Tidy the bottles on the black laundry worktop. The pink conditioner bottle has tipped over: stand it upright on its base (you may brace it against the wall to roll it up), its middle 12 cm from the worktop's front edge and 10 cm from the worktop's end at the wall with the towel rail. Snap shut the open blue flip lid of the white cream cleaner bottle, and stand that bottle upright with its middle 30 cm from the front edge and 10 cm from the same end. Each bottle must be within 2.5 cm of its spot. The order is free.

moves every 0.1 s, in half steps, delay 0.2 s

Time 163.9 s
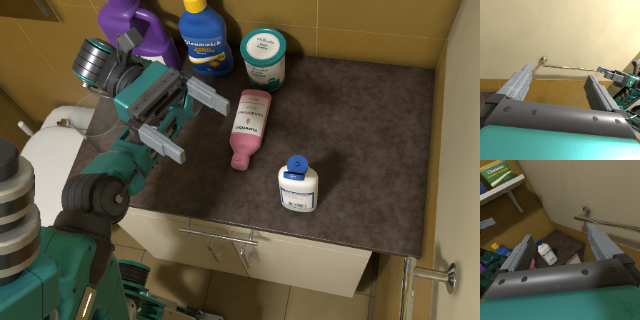C563 R483664255570507571568524431094e443729189 L468649336580507441442486420094e439712396

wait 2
L502500499
L503502496499502503500
L506504495500502504500e508500498
L508506494501504506500e512498496
L511508490500504509500e512498496
L512508489500504509500e513496495
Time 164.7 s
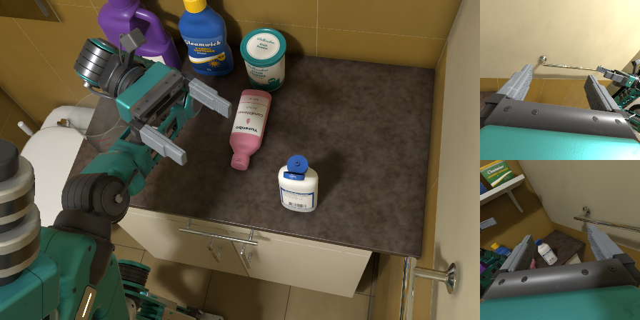C563 R483664255570507571568524431094e443729189 L468649336580508440442485420094e440712395

L513510487501506511500e517496494
L514512484502506513500e517494494
L517514480502506513500e519496493
L518516478503508514500e522494491
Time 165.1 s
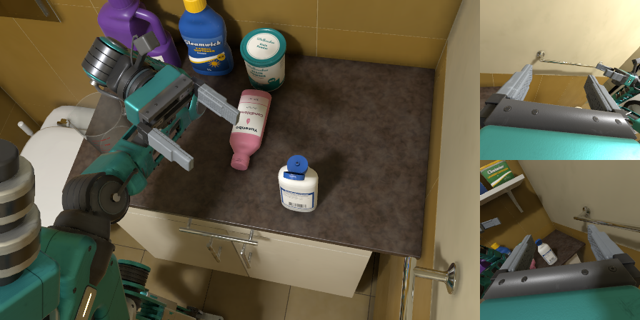C563 R483664255570507571568524431094e443729189 L471651333576514437440481423094e443711394

L520518477504508516500e521488489
L519518475506508517500e524486490
L518520473506506517500e525482487
L519522470507506519500e524484490
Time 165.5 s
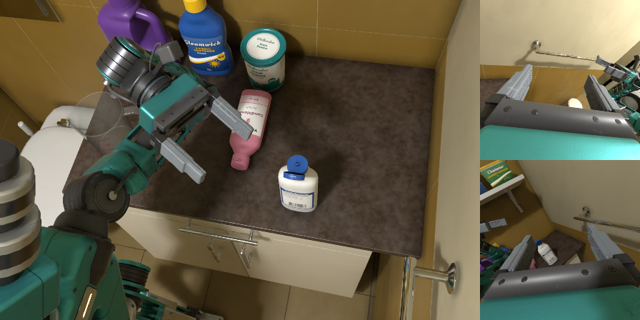C563 R483664255570507571568524431094e443729189 L475655328570524433438475426094e448709392

L518524469510508520500e525480487
L517524467512506519500e524480490
L517526467514504518500e527478486
L515528468514504520500e527478486
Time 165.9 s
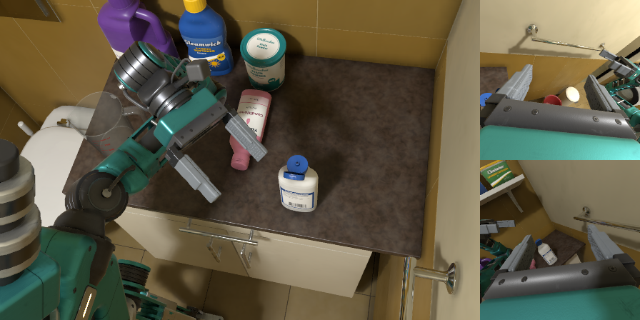C563 R483664255570507571568524431094e443729189 L479660322562538432438471427094e453705390

L515530468516504519500e524474486
L514532470518502518500
L513532473520500517500
L513532478520498517500e518466486
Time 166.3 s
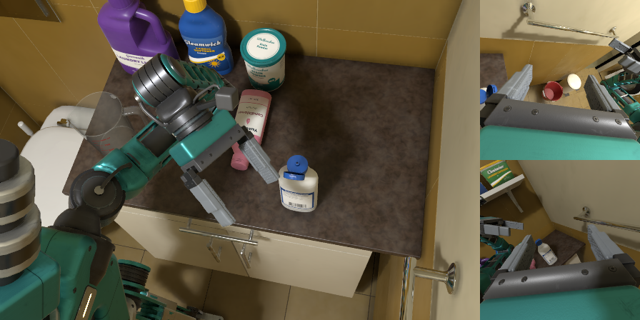C563 R483664255570507571568524431094e443729189 L483666314553555435440470426094e459700387

L512532480522496516500e514468493
L512534485523494515500e513464491
L512534487522494513500e513466491
Re499500498 L512532492522492513500e509468491
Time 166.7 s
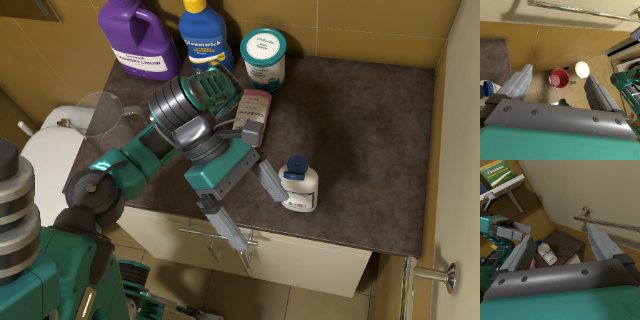C563 R483664255570507571568524431094e443729189 L486673309546571446445475421094e463693384

L513530498522490513500e507466492
L512530501523490511500e504464494
L512528505522490509500e504470494
L512526510522488509500e504472494
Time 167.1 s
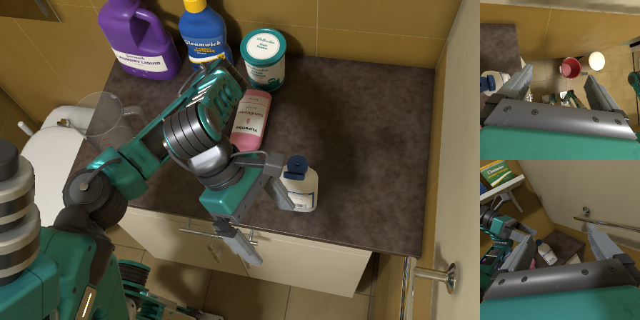C563 R483664255570507571568524431094e443729189 L489681307540583462452484414094e466685382

L513524512522488507500e501468493
L512520514521488505500e501472493
L511518517518488504500e496474497
L509516518516488505500e496476497
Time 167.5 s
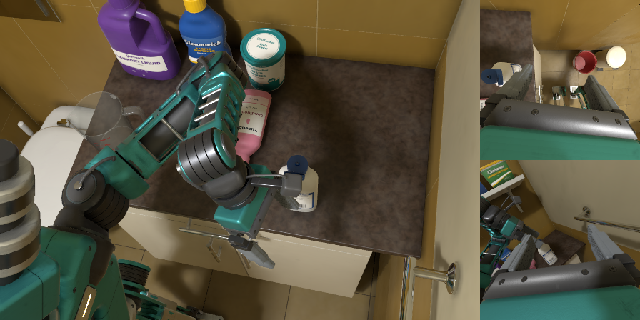C563 R483664255570507571568524431094e443729189 L491687309537591481461497408094e466678380

L507512519515488503500e496478497
L506510517514490502500e496480497
L505508515513490503500e497484499
L505508513510492502500e498486496
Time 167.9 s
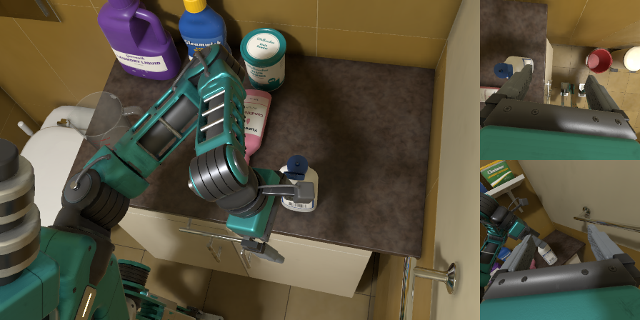C563 R483664255570507571568524431094e443729189 L494690313535594497469508405094e465672380

L505506511508494503500e497488499
L503504510505494502500e497492499
L502502508504496500500e497494499
hold
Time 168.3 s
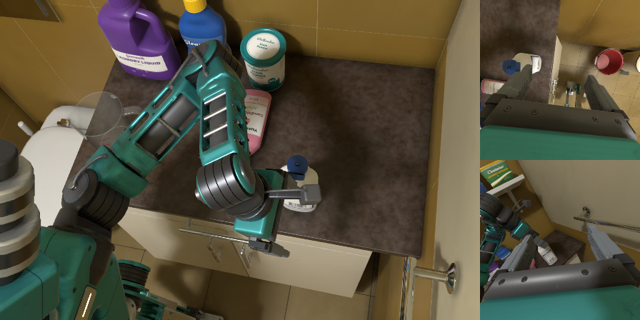C563 R483664255570507571568524431094e443729189 L495692316533594507475515404094e465669379

hold
L501500502500500500460
L502506508502500499460
L504514516506500499460e491498509
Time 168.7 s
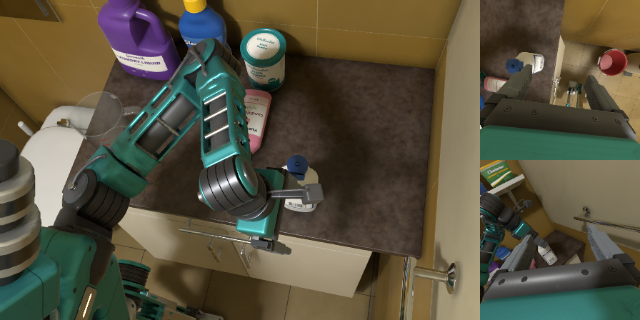C563 R483664255570507571568524431094e443729189 L495692317532594509477517404094e465668379

L505518518508500498460e489496510
L503516519508500498460e489498510
L503516519506500499460e488498511
L504516521506500499460e488502513
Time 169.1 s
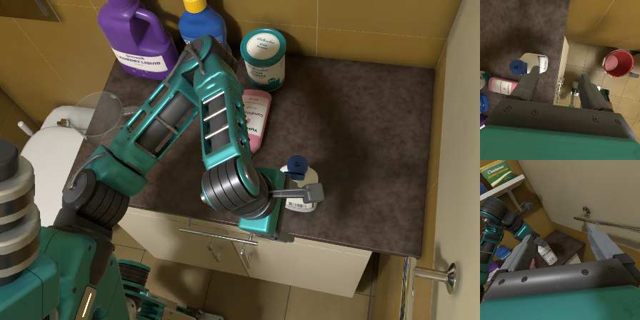C563 R483664255570507571568524431094e443729189 L496695320533593514477522405065e463668381

L504518521508500498460e489500510
L503518519508500498460e489500510
L505514518507502496466e489502510
L504516521506502499500e489502510
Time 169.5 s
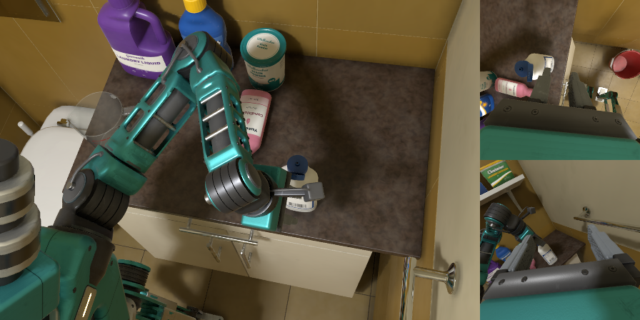C563 R483664255570507571568524431094e443729189 L496699325534592519477528407029e460668383

L504516521506500499500e489502510
L504514521505500497500e488502511
L506510524504500498500
L506506526
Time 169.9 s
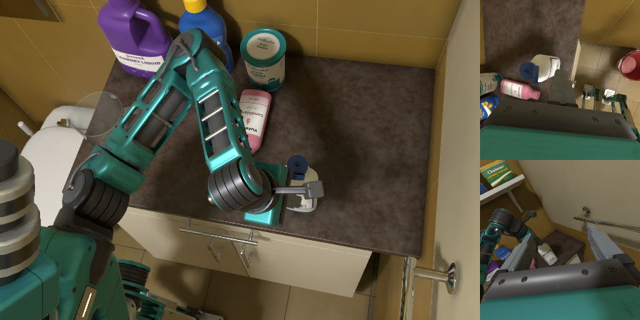C563 R483664255570507571568524431094e443729189 L497703329536590523477533408000e458669385

L506500524502500499500
L505492522
L505484520
L505482520
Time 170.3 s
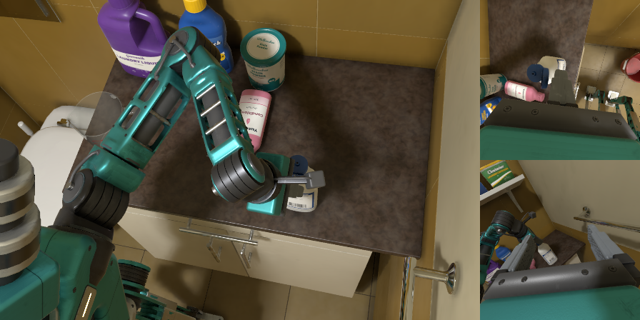C563 R483664255570507571568524431094e443729189 L499703335537590525477534409000e455671389

L505484520496500502500
L506488521493500504500
L506494524490500503500
L505498522486500503500
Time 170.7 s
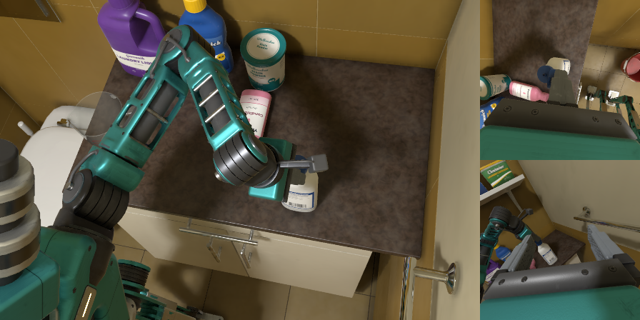C563 R483664255570507571568524431094e443729189 L500700339536591523477532408000e452672391

L506502521482500505500
L506504521480500505500
L505506520478500505500
L505510520478500505500
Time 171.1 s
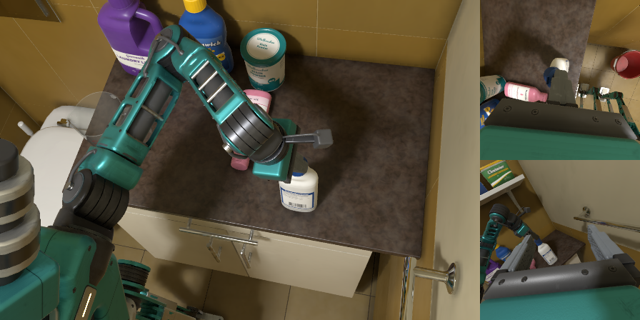C563 R483664255570507571568524431094e443729189 L501700344533594512476520405000e447675395

L505510518480500505500
L503510514482500505500
L503516510490500503500
L501522506496500502500
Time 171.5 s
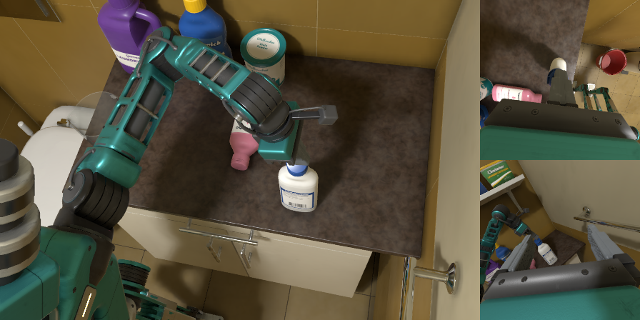C563 R483664255570507571568524431094e443729189 L502702349529596496476504403000e441680398

L502524504
L501524502
L500532500
L500536500
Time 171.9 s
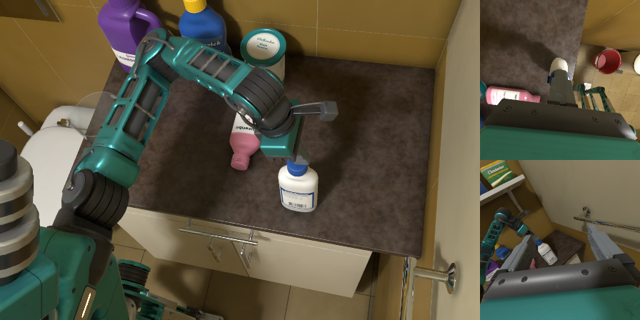C563 R483664255570507571568524431094e443729189 L502704350529595493476500403000e438683400

L501526502
L501512502
L500496500
L500482500
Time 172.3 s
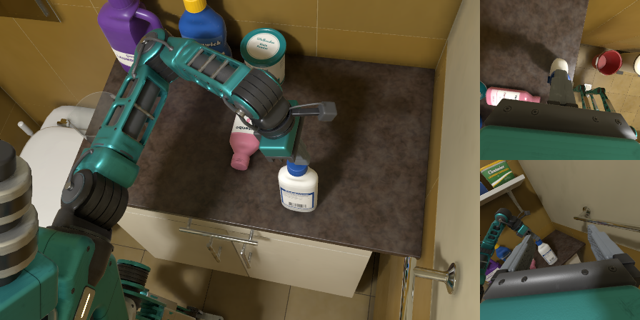C563 R483664255570507571568524431094e442729189 L502705350529595493476500403000e437683400

L499478498
L499490498
hold
hold
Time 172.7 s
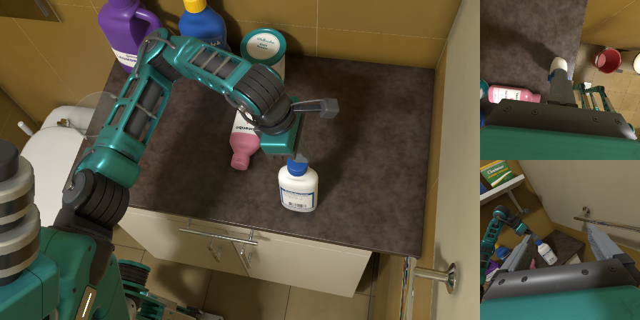C563 R483664255570507571568524431094e443729189 L502702350528596493476500403000e439682399

L500500500499500498540
L500500500497500495540
L500502500499500494540
L499502498499500494540
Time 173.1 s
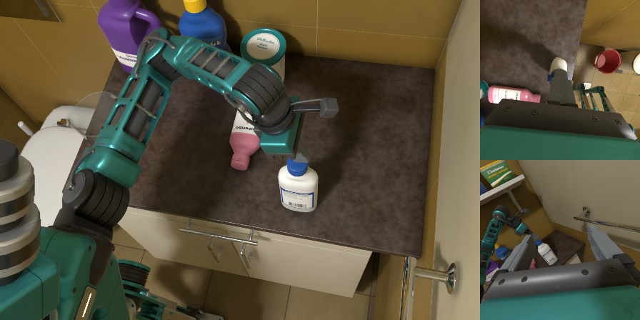C563 R483664255570507571568524431094e443729189 L502702350529595492476500403000e439682399

L499500498499500494540
L497500499499500494540
L497500499496500493540
L499502498496500493537
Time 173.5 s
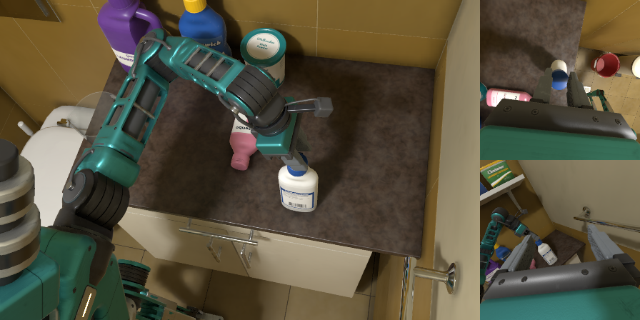C563 R483664255570507571568524431094e443729189 L502702350534594492476500403033e437683400

L499504498499500494500
L499510498500500496500
L498526501
L496546502499500498500
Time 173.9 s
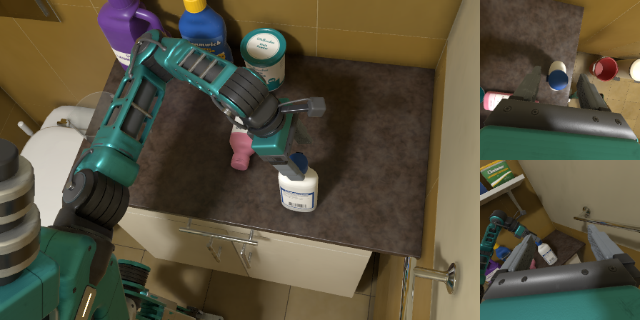C563 R483664255570507571568524431094e443729189 L502703349539592490476500403069e434685401

L496560502
L496566500
L496558500
L496546502
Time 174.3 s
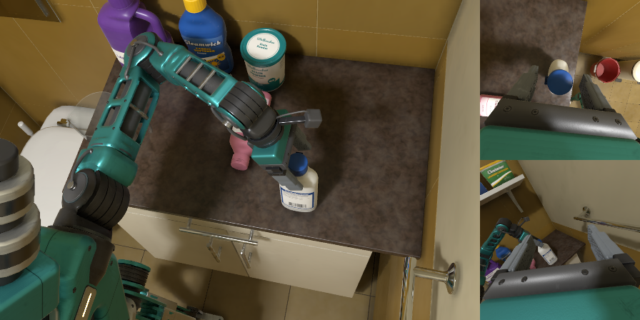C563 R483664255570507571568524431094e443729189 L501714349540591490476500403075e430688403

L498534501
L500526500
L500514500
L500504500
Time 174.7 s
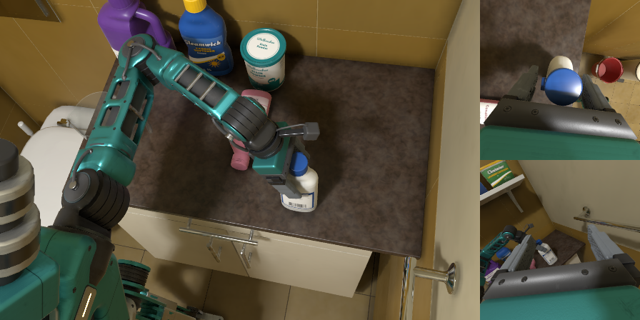C563 R483664255570507571568524431094e443729189 L500723350540591490476500403075e426690404

hold
hold
L500500500500500500469
hold
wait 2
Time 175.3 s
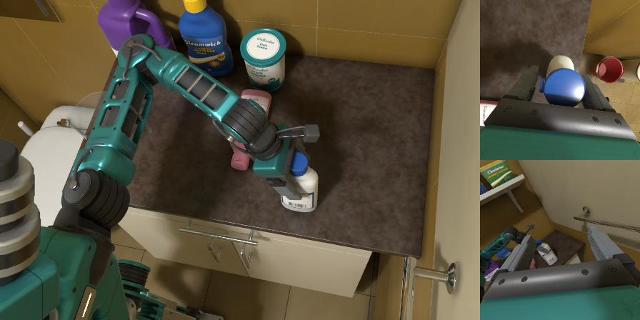C563 R483664255570507571568524431094e443729189 L500725350540591490476500403075e425690404

hold
hold
hold
hold
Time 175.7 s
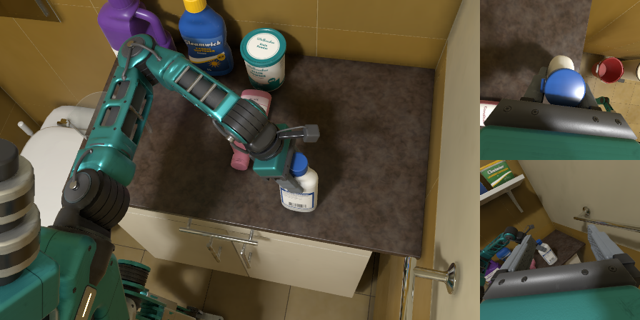C563 R483664255570507571568524431094e443729189 L500725350540591490476500403045e425690404

L500494500
L502482499
L506468504500496500500
L514458511500494500500
L518462513500494500500
L515474512499494498500
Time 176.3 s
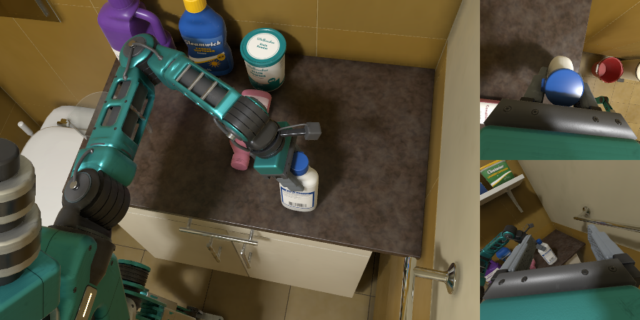C563 R483664255570507571568524431094e443729189 L501722350539592490477500403045e427689403

L509486509
L505496506502498499500
hold
hold
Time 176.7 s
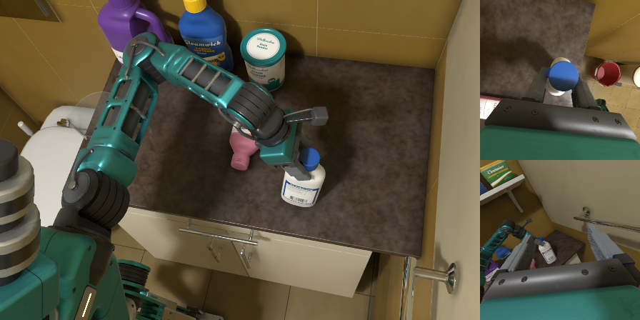C563 R483664255570507571568524431094e443729189 L504716353540591492481499402044e429688403

L498500501500500500532
L498502501
L497502499
L496502500499500498500
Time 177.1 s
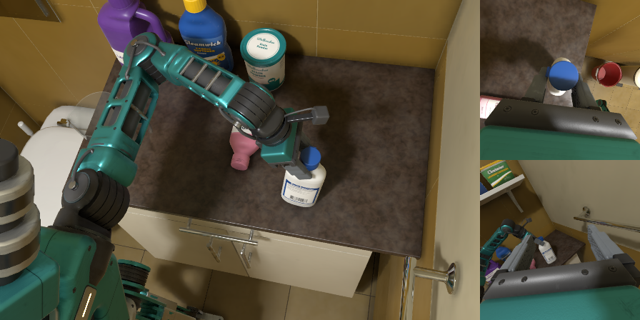C563 R483664255570507571568524431094e443729189 L504716353540591493481500402044e429688403

L494504501498502496500
L492506502498502492500
L487510502496502484500
L483514502495504478500
